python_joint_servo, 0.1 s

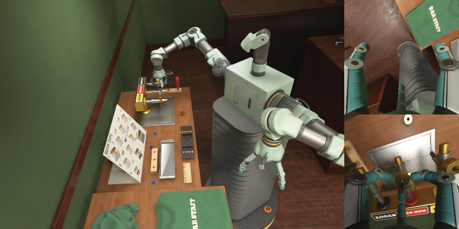R joints 48 108 -70 96 -103 81 131, 233 -658 221, 0 -1 -100, 97 24 0, 41, tips 0 -29 132, 25 14 132, -25 14 132. L joints 128 70 -95 120 -118 143 -34, 334 357 451, 0 0 -100, 84 -54 0, 142, tips 0 82 147, 71 -41 147, -71 -41 147. Torso joints 422. Base. Camera 849 687 1204, -35 -68 -65, -86 51 -8
right.servo_j([0.838, 1.890, -1.219, 1.675, -1.798, 1.422, 2.287])
right.gripper.move(0.041)
right.move_thumb(0.000, -0.029, 0.132)
right.move_index(0.025, 0.014, 0.132)
right.move_middle(-0.025, 0.014, 0.132)
left.servo_j([2.238, 1.228, -1.651, 2.094, -2.057, 2.487, -0.601])
left.gripper.move(0.142)
left.move_thumb(0.000, 0.082, 0.147)
left.move_index(0.071, -0.041, 0.147)
left.move_middle(-0.071, -0.041, 0.147)
torso.move(0.422)
base.move(0.000, 0.000, 0.000)

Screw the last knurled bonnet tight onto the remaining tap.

right.servo_j([0.820, 1.948, -1.118, 1.713, -1.799, 1.526, 2.221])
right.gripper.move(0.043)
right.move_thumb(0.000, -0.030, 0.133)
right.move_middle(-0.026, 0.014, 0.132)
